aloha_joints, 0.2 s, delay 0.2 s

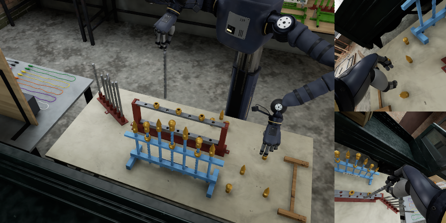R joints 105 33 -76 103 -111 93 -115, 560 -95 569, 8 0 -100, 100 3 8, 5, tips 15 38 124, 24 57 126, 6 58 125, -10 43 56, -22 42 51. L joints 54 81 -98 115 16 -50 98, 420 419 143, 0 0 -100, -91 -42 0, 40, tips 15 -19 124, 24 -74 125, 6 -74 125, -10 -40 66, -21 -39 59. Torso joints 850. Base. Camera 1343 652 1252, -51 -48 -71, -68 73 -1
[0.944, 1.412, -1.705, 2.009, 0.279, -0.867, 1.708, 0.42, 0.015, -0.019, 0.124, 0.024, -0.074, 0.125, 0.006, -0.074, 0.125, -0.010, -0.040, 0.066, -0.021, -0.039, 0.059, 1.841, 0.585, -1.324, 1.805, -1.932, 1.620, -2.006, 0.05, 0.015, 0.038, 0.124, 0.024, 0.057, 0.126, 0.006, 0.058, 0.125, -0.010, 0.043, 0.056, -0.022, 0.042, 0.051, 0.850, 0.000, 0.000, 0.000]

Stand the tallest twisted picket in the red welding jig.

[0.943, 1.411, -1.705, 2.010, 0.278, -0.867, 1.709, 0.42, 0.015, -0.019, 0.124, 0.024, -0.074, 0.125, 0.006, -0.074, 0.125, -0.010, -0.040, 0.066, -0.021, -0.039, 0.059, 1.852, 0.408, -1.341, 1.716, -1.952, 1.615, -1.958, 0.00, 0.017, 0.052, 0.119, 0.022, 0.050, 0.123, 0.005, 0.051, 0.121, -0.011, 0.043, 0.056, -0.021, 0.041, 0.052, 0.850, 0.000, 0.000, 0.000]
